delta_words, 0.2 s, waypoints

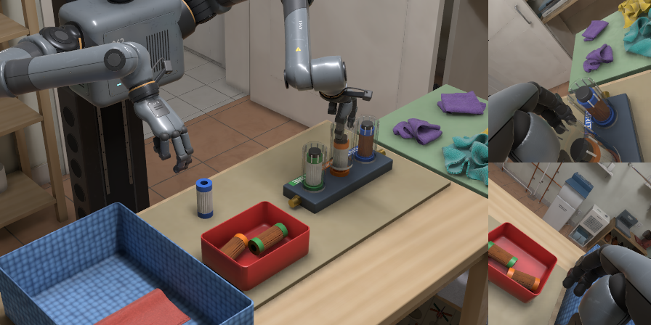R -157 912 1441, 0 100 0, 65 0 -76, 48, tips 17 14 123, 26 79 125, 6 79 125, -13 40 67. L 233 989 1695, 0 100 1, -34 0 -94, 50, tips 17 -13 124, 26 -79 125, 6 -79 125, -14 -42 56. Base. Camera 1990, 0 54 84, 100 1 0

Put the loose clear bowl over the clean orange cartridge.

R right 0 close 1t500500500i500501500m500500500r500500499 L left 1 down 8 near 1 tipaway 0 close 15t502472495i499514498m500514497r500500500 B500500500
